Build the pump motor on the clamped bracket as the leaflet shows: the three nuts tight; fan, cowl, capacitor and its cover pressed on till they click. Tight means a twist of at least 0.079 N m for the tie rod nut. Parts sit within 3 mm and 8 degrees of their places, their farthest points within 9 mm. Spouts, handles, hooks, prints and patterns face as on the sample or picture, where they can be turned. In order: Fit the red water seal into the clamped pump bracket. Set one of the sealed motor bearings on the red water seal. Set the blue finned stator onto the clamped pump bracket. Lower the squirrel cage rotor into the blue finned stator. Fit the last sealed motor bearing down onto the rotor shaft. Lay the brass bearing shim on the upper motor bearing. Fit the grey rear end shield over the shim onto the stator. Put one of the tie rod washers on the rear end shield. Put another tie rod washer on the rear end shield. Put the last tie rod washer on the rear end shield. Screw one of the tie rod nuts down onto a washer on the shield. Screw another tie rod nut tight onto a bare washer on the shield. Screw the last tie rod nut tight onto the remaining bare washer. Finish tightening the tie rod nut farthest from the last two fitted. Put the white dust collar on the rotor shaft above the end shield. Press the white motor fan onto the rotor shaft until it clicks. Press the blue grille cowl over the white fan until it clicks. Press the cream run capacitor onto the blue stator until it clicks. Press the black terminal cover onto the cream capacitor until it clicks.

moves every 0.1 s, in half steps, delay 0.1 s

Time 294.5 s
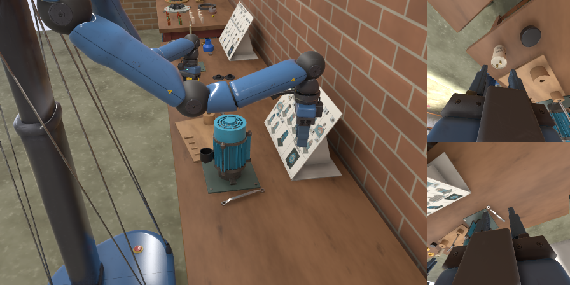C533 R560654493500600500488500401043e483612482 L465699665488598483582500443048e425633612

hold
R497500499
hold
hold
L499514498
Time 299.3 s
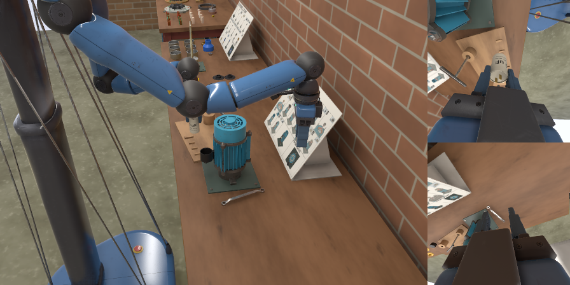C533 R560655493500600500488500401043e483613482 L478681571504598522402500520036e400642580

L537480399498580501500
L536482401499574498500
L531488416499548498500
L525494435498520501500
L519504459
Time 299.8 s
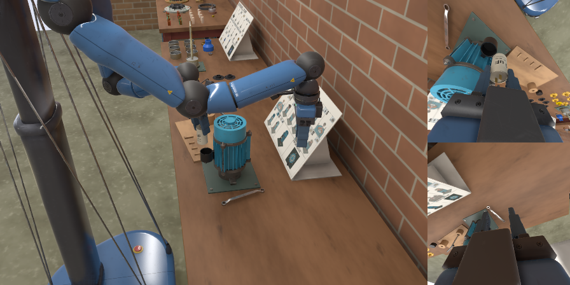C533 R560655493500600500488500401043e483613482 L487676545517597515436499577036e410641575

L510512481
L504510494
hold
hold
hold
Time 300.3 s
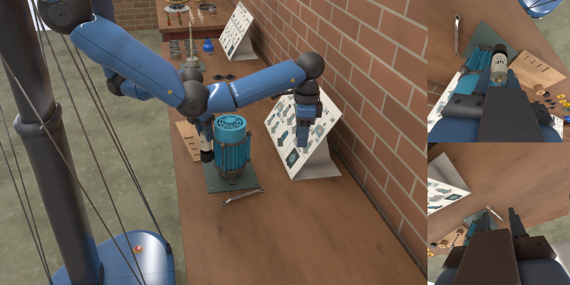C533 R560655493500600500488500401043e483613482 L489678539516598513438500578036e414640572

L500508500
L500516500
L500518500
L498516501
L498522501
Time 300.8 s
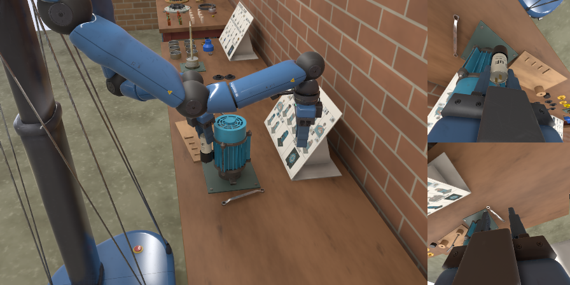C533 R560655493500600500488500401043e483613482 L489681539516598514438500578036e413641573

L500526500
L500526500
L500526500
L498526501
L498526501
